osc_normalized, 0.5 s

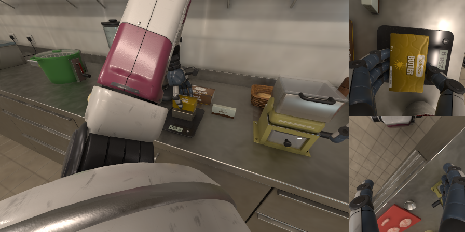R 456 68 267, 0 0 -100, 0 100 0, 126, tips 0 -75 145, 23 74 147, 0 74 147, -23 74 147. L 366 599 98, 22 -22 -95, -70 -71 0, 56, tips 0 38 145, 23 -36 147, 0 -36 147, -23 -36 147. Camera 114 81 435, 30 75 -59, 93 -37 0

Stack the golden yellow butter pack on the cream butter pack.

[0.000, 0.000, 0.000, 0.000, 0.000, 0.000, -1.00, 0.000, 0.000, 0.000, 0.000, 0.000, 0.000, 0.000, 0.000, 0.000, 0.000, 0.000, 0.000, 0.003, 0.001, -0.065, 0.000, 0.000, 0.000, 0.34, 0.000, 0.000, 0.000, 0.000, 0.000, 0.000, 0.000, 0.000, 0.000, 0.000, 0.000, 0.000]
